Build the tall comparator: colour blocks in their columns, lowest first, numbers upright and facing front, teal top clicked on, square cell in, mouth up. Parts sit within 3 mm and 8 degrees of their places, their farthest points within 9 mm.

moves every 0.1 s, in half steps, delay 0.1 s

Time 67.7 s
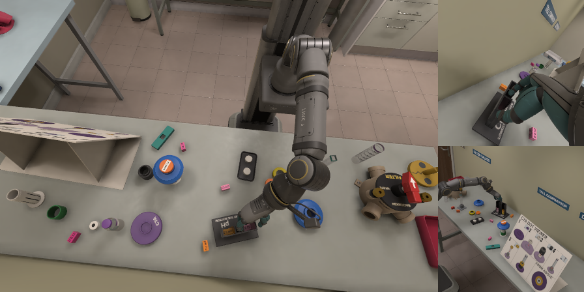C565 R527638255506595468402500482026t513513605i513566606m505536562e565590354

R490472516509500506500
R481466534519500515500t500499500
R467472556530498520500
R459486574537498524500
R452510585542498521500
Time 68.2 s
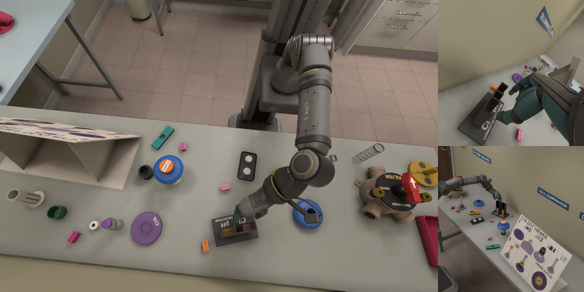C565 R523633260498598478402494481027t513512605i513567606m505536562e565589355

R449528586543498519500
R453550579546500514500
R460566568547500510500
R472574555548500506500
R481576543549498502500
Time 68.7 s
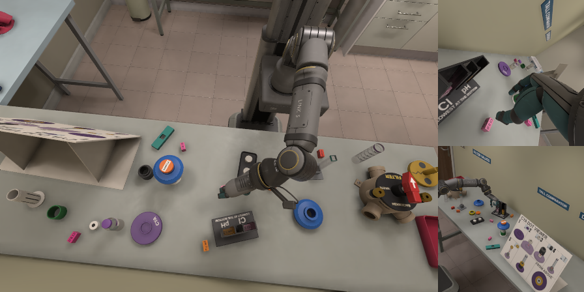C565 R514641277488599508403490478028t513511605i513567606m505536562e565586357

R490568532546498497500
R494558523543498494500
R498544516533498494500
R499530510522500495500
R501518504511500497500
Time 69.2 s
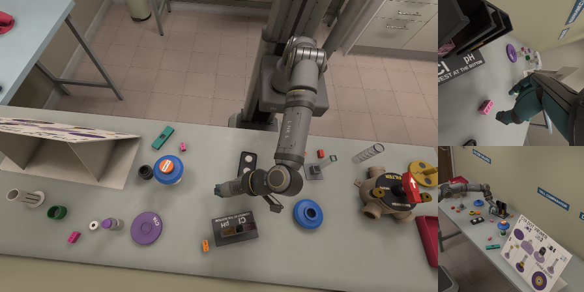C565 R512654284489592537403499474028t513511605i513567606m505536562e563597350

hold
R500502500
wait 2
R500508502
R501520502500498500500
R503536505
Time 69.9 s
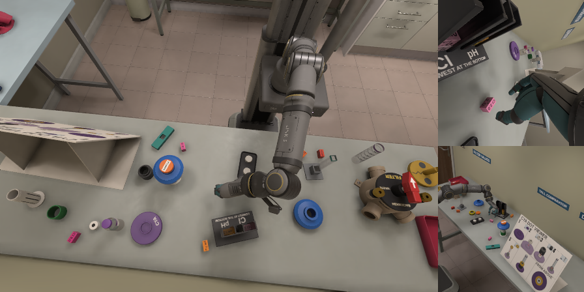C565 R512655284490592539403500475028t513511605i513567606m505536562e562598350

R502548507502496500500
R502550509
R500546508
R500532506500498502500
R499522504
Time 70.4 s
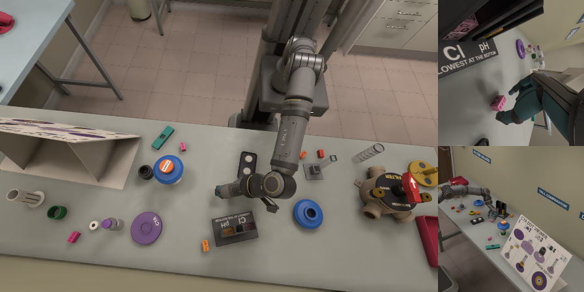C565 R513663285489591540404500473028t513511605i513567606m505536562e562598349

hold
hold
hold
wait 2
Rt500505500i500495500
hold
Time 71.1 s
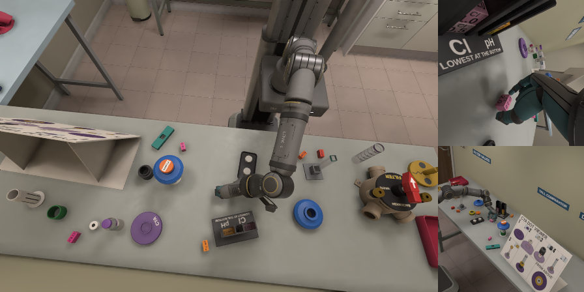C565 R513666286488591539404499472027t513512605i513566606m505536562e563598349

Rt500505500i500494500
Rt500505500i500494500
Rt500505500i500494500
Ri500494500
Rt500502500
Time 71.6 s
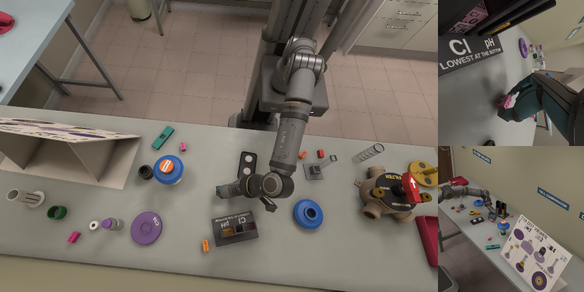C565 R513666286488591539404500472017t513518605i513559606m505536562e563598349

Rt500505499i501494498
Rt501510498i502489497m500500498
Rt501515496i502486495m500500497
Ri502487496
Rt501515496i502486496m500500497
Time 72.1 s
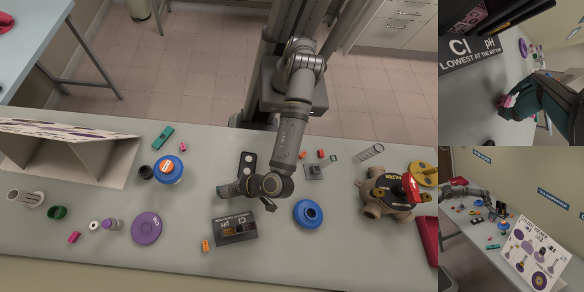C565 R513666286488591539404500472015t513519605i513556605m505536560e563598349

Rm500500497
Rt501514497
hold
Rm500500497
R500498502
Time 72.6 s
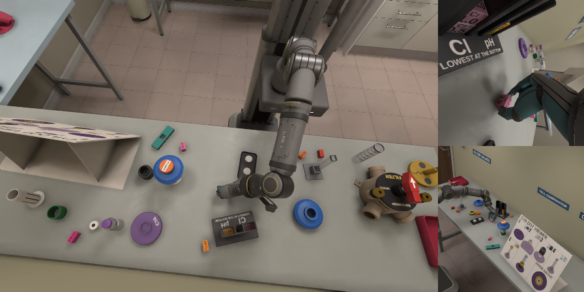C565 R513666286488591539404500472014t513520604i513556605m506536557e563598349

R500492502
R500482500500498500500
R504462501500488500500m500501499
R508444500500478500500
R517432498500466500500e504438542
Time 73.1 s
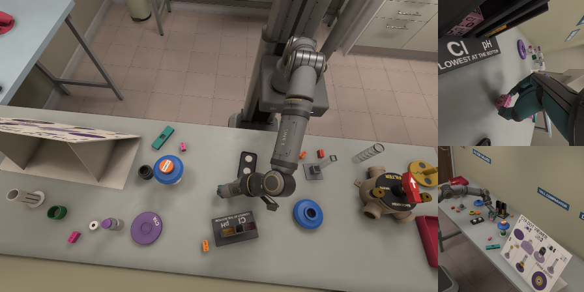C565 R513663286487591539405500469014t513520604i513556605m506537554e563597350

R523428498500456500500
R533428494500450500500
R543428494500448500500
R551430492500448500500
R558432490500448498500
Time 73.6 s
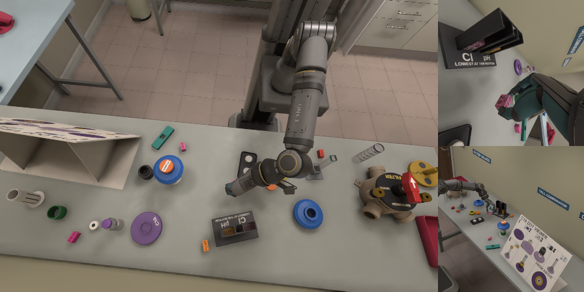C565 R519649285476591533419499442015t513520604i513556605m506538553e565584359

R565434490500448500500
R571436487500448500500
R580436487500450500500
R584434484500450500500
R589434483500448500500t502514496m500500499
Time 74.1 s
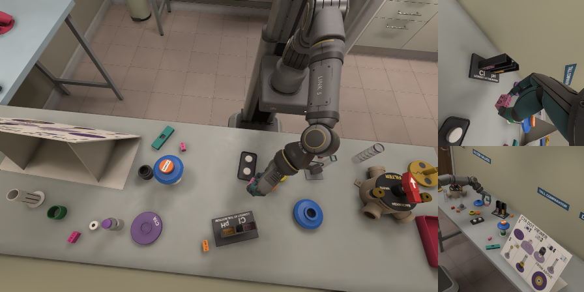C565 R532636282465591522444499417015t513520604i513556605m506538553e569574370

R591434482500448498500
R593432482500448498500
R598430481500448500500
R600428480500448500500
R602426479500448500500
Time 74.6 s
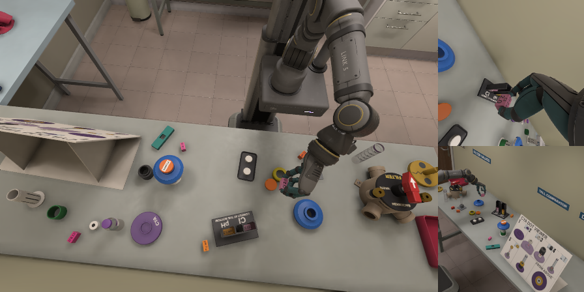C565 R550622278460591509477499403015t513520604i513556605m506538552e573569377

R600424478500450500500
R596426479498452500500
R579438483499462498500
R557454488499472498500
R533472494500484498500
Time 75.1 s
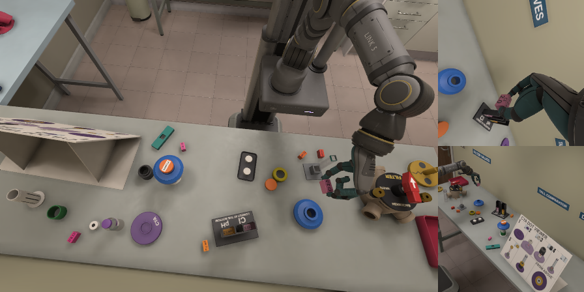C565 R570608274459591495510499401015t513520604i513556605m506538552e575568380

R516486496500492500500
hold
hold
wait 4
R496502499
hold
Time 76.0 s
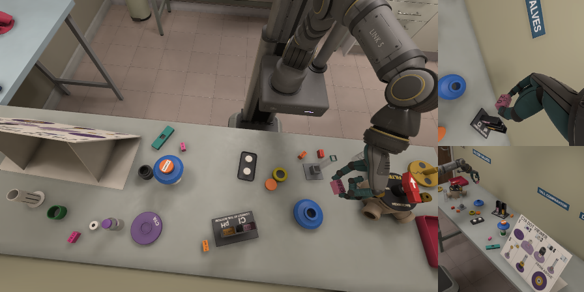C565 R572606273459591493514499401015t513520604i513556605m506538552e576568379

hold
hold
hold
B501498500
B503491500
B506481500
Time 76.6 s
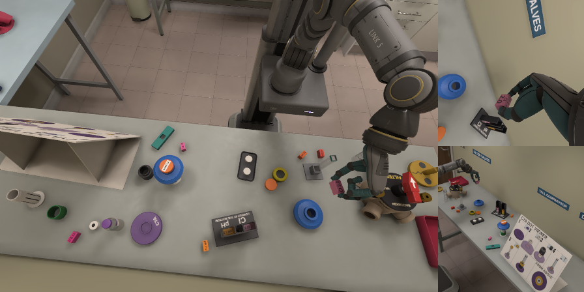C565 R571606273459591493514499401015t513520604i513556605m506538552e574568379

B509471500
B512461500
B514453500
B517446499
B519440499
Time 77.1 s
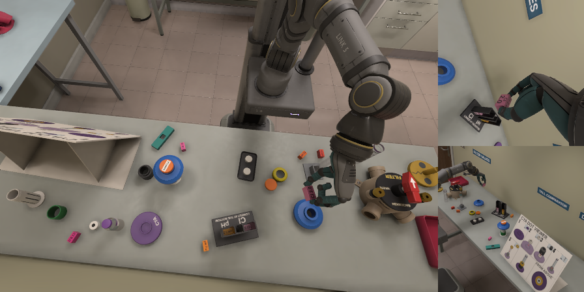C565 R553606269459591493514499401015t513520604i513556605m506538552e559568376

B520436500
B521433500
B521432499
B521432499
B520434500
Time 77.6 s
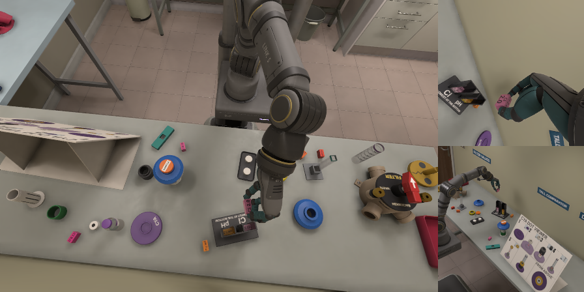C565 R518606262459591493513499401015t513520604i513556605m506538552e525568369

B520438500
B518443500
B516449500
B513457500
B511466499
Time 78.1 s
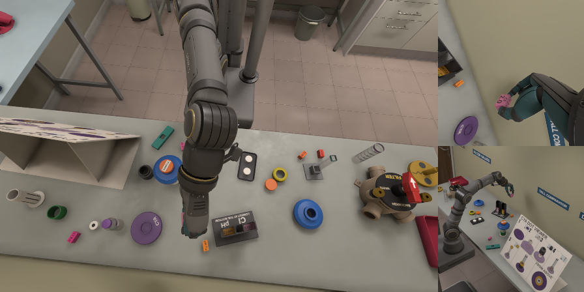C565 R487606256460591493513499401015t513520604i513556605m506538552e493568362

B508476499
B505486500
hold
hold
hold
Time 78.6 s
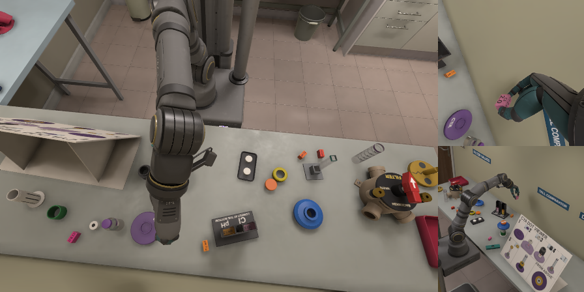C565 R477606254460591493513499401015t513520604i513556605m506538552e481568360

hold
hold
R504500499500496500500
R513502497500490500500
R524502496500480500500
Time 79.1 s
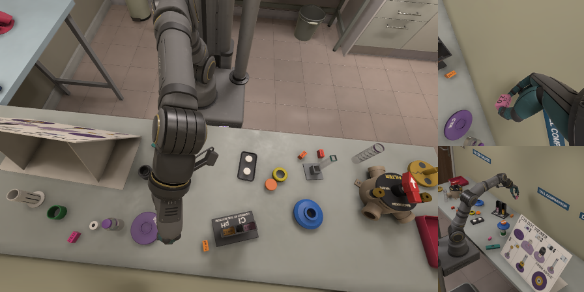C565 R478606254459591493514499401015t513520604i513556605m506538552e482568360

R532502496500468500500
R541500494500460500500
R545500495500454500500
R551502494500452500500
R553502495500452500500
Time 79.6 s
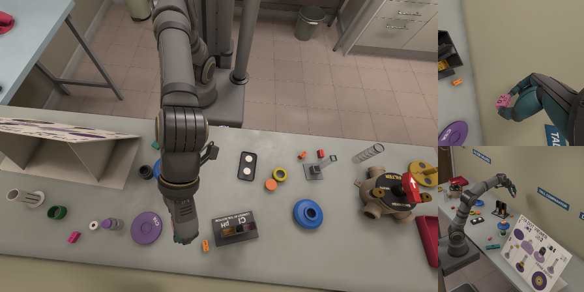C565 R486607252462591484537499407015t513520604i513556605m506538552e481568361

R555504495498452500500
R555504495498452500500
R554506499500450498500
R556508499500450498500
R553512503500450500500
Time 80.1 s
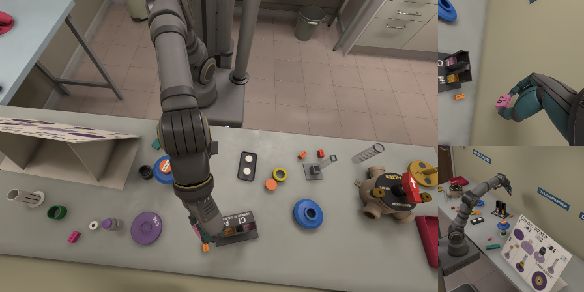C565 R497608251469591472565499424015t513520604i513556605m506538552e478569360

R555514503498452500500
R554516507500452500500
R554520507500452500500
R553524509500452500500
R553530509500450498500
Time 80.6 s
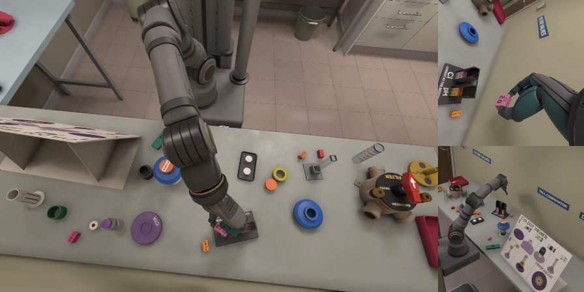C565 R508611252480591463587499450015t513520604i513556605m506538552e474571356

R553534511500450498500
R551538511500450498500
R549544510500452500500
R547548510500452500500
R543554509500452500500
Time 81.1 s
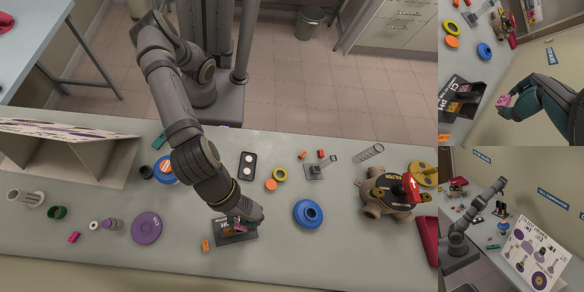C565 R519618254493591459598499482015t513520604i513556605m506538552e470577350

R537556507500452498500
R530560505500454500500
R524560504500458500500
R512550501500470500500
R506534501
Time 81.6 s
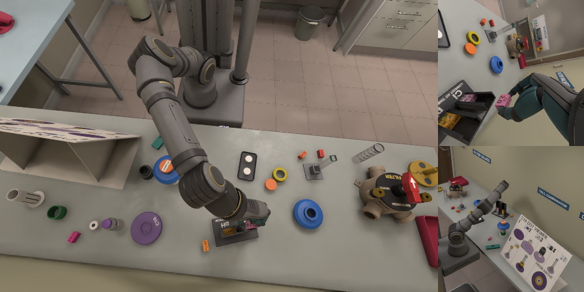C565 R527630255506591459599499513015t513520604i513556605m506538552e467585341

R502518500
hold
hold
hold
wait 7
R499502498498498500500
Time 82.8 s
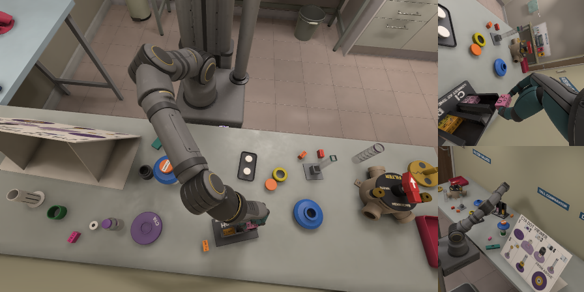C565 R527633255509591459598499518015t513520604i513556605m506538552e466588338

R499508496496496499500
R497512495
R497516495496496499500
R499516498
R498514500
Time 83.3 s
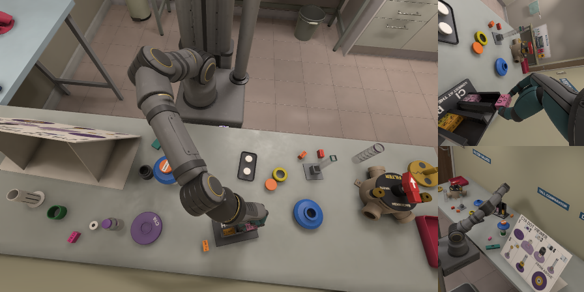C565 R527635254510590458598499520015t513520604i513556605m506538552e466589338

R500512502
R500510502
R500508500
hold
hold
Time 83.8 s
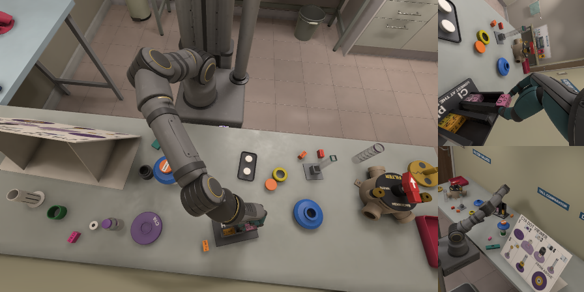C565 R527638254510590457598499520015t513520604i513556605m506538552e465590337

hold
hold
Rt501507499i500493499
Rt499500500i500499500
Rt500499500i500501500
Rt500499500i501502500
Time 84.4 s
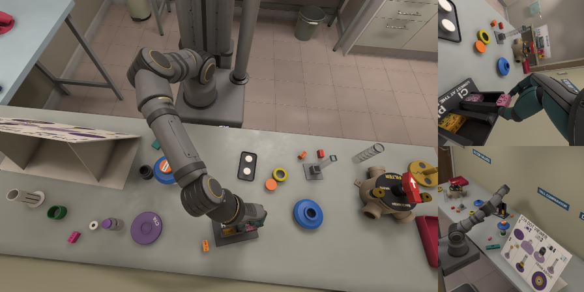C565 R527638254510590457598499520016t513519604i513557606m506538552e465590337

Rt500498500i500502500
Rt500497500i500503500
Rt500494500i500507500m500499504
Rt500496500m500500505
Rm500500505
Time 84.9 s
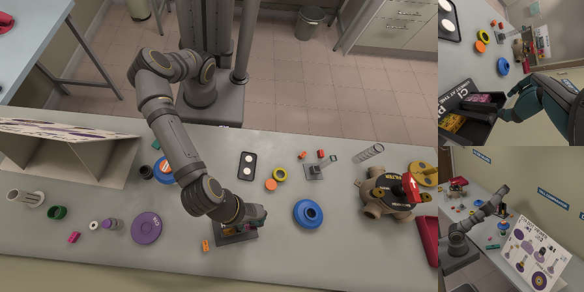C565 R527638254510590457598499520022t513515604i513561606m506537553e465590337

Rm500500505
Rm500500505
hold
hold
Rm500500501
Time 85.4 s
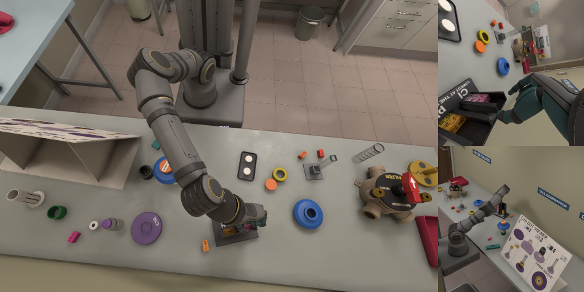C565 R527638254510590457598499520026t513513604i513566606m506537561e465590337

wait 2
R498492501t500505500i500495499
R494484500498500500500
R478466497i499496500
R456452493496500499500t500503500i500497500e483498510
R424450489496500499500t500501500i500499500
R399460485494502499500t500503499i500496499
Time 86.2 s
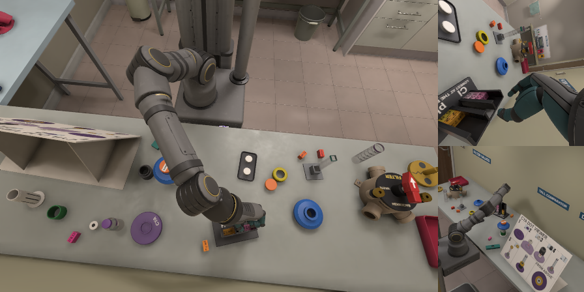C565 R525634254510589456598499520019t513517604i513561605m506537562e464589338

R383480483494502499500t500501500i499500500
R377502480492502498500
R381532481492500498500i500502501
R391556481492500500500
R415584485492502500500
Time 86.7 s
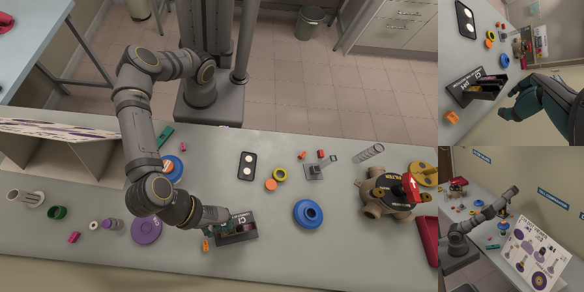C565 R503631251511587452598498520017t513519604i512560605m506537562e456592341

R443602488490502500500
R479608495490502500500
R506600500488502499500
R520574503490502500500
R518548502492502500500
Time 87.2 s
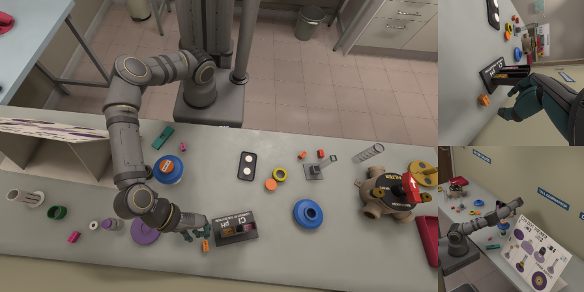C565 R493649248511584447598499519018t513519604i513561606m506537562e448599342

R510524500
hold
hold
R502500500
hold
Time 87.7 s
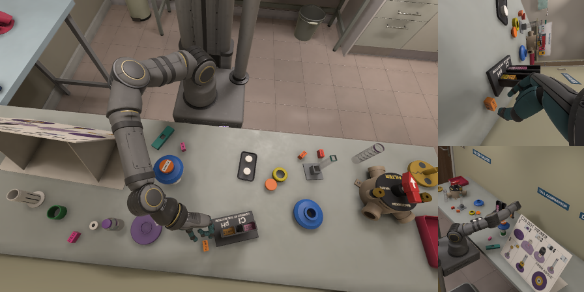C565 R495655248510582443598500518018t513519604i513561606m506537562e447601342

hold
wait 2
R501508494
R503518488
R505534481
R506544477
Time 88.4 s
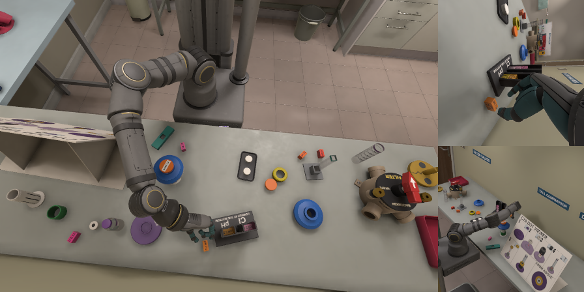C565 R496657247511582444598500518018t513519604i513561606m506537562e447602341

R506546475
R505542479500498500500
R504532484
R500520490
hold
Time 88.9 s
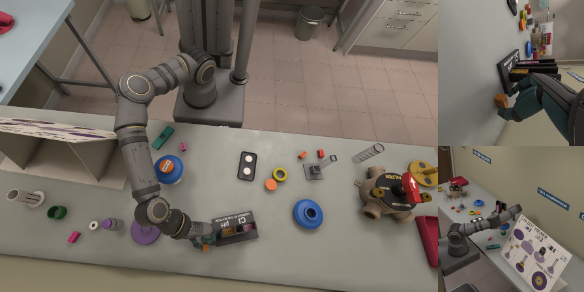C565 R497665243511582444598500519018t513519604i513561606m506537562e449608337

R500504498
hold
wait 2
Rt500503500i500496500
Rt500505500i500493500
hold
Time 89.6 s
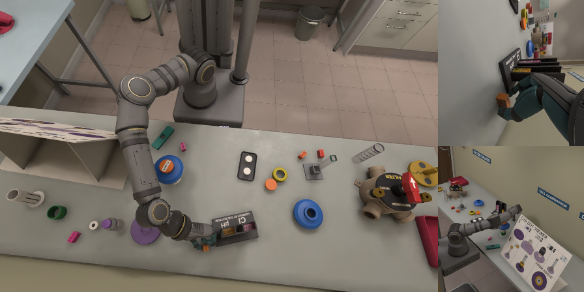C565 R497666243511582444598500519017t513519604i513560606m506537562e450609336

Rt499504500i500493500
Rt499504500i500493500
Ri501493500
Rt500504500i501493499
Rt501503499i501495498
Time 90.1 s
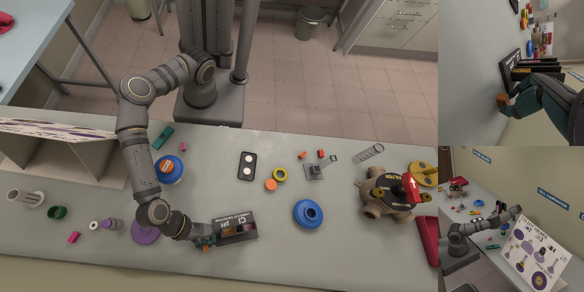C565 R497666243511582444598500519007t512525605i513551606m506537562e450609336

Rt501509497i501491496m500500498
Rt501514496i502487495m500500497
Rt501515495i502487495
Rm500500497
Rt502514496
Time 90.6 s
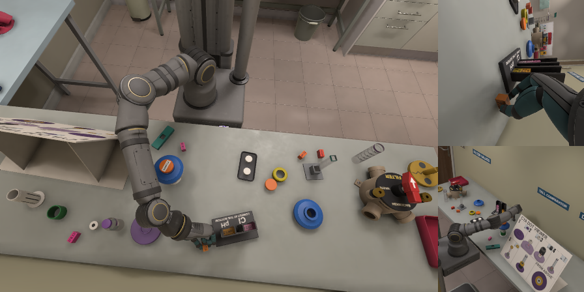C565 R497666243511582444598500519005t512526604i513548605m506537560e450609336

Rt502513496m500500497
hold
hold
R500492502m500500498
R498482501500502500500
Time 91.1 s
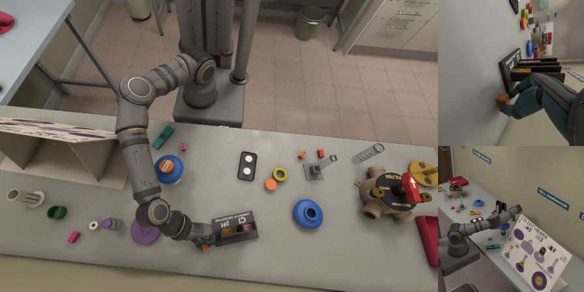C565 R497666243511582444598500519005t513526604i513549605m506537556e450609336

R492462498500510500500
R483444496500520500500m500500498
R474424489500532500500
R468410486500542500500
R467402484498546500500
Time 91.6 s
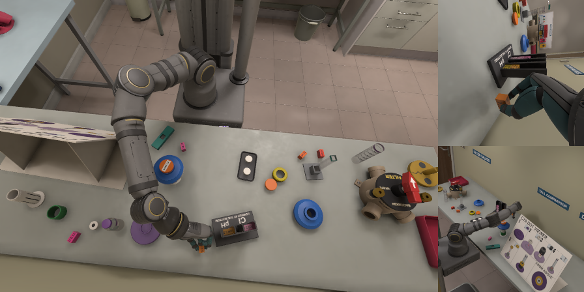C565 R493655241503582443600500505005t513526604i513549605m506537553e450601340

R469396482498548500500
R476396480498548500500
R485396478500548500500
R499404479500548500500
R513412483500548500500
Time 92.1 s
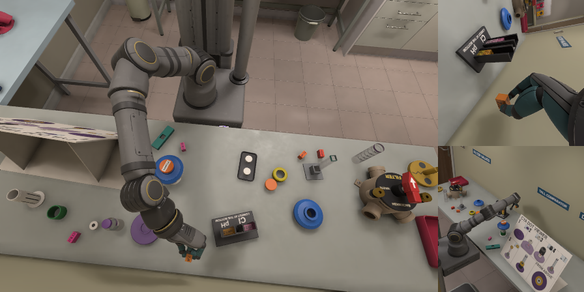C565 R489637238486582444597500475005t513526604i513549605m506537553e455589344

R526424486500550500500
R539436491500550500500
R548450498498550500500
R557460504498548500500
R561476511498548500500
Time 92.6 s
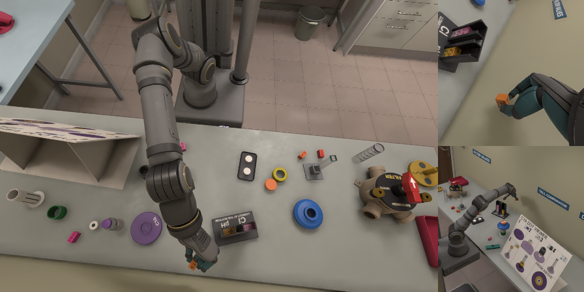C565 R494624236468582453583500444005t513526604i513549605m506537553e471578347

R564486516498548500500
R564500524498550500500
R561510530499550498500
R555520534500550498500
R549528537500550500500
